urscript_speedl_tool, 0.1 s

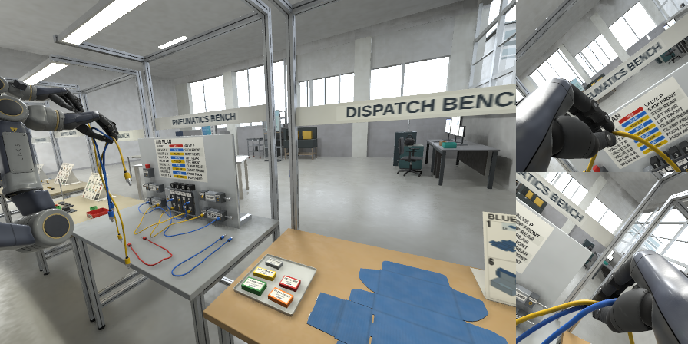R -507 3 743, 36 74 57, 40 -67 63, 0, tips 11 42 124, 18 54 126, 4 57 124, -13 50 122, -28 51 109. L -770 -125 963, 36 74 56, -40 67 -63, 0, tips 17 -40 126, 22 -55 127, 4 -54 123, -13 -49 122, -27 -51 109. Base. Camera 1416, -1 19 98, 100 6 0

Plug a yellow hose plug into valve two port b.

speedl(in_tool([-0.007, -0.003, -0.003, 0.00, 0.00, 0.00]), a=5) # right
rq_move(253) # right
set_thumb([0.000, 0.000, 0.000]) # right
set_index([0.000, 0.000, 0.000]) # right
set_middle([0.000, 0.000, 0.000]) # right
set_ring([0.000, 0.000, 0.000]) # right
set_little([0.000, 0.000, 0.000]) # right
speedl(in_tool([0.000, 0.000, 0.000, 0.00, 0.00, 0.00]), a=5) # left
rq_move(255) # left
set_thumb([0.000, 0.000, 0.000]) # left
set_index([0.000, 0.000, 0.000]) # left
set_middle([0.000, 0.000, 0.000]) # left
set_ring([0.000, 0.000, 0.000]) # left
set_little([0.000, 0.000, 0.000]) # left
set_base([0.000, 0.000, 0.00])
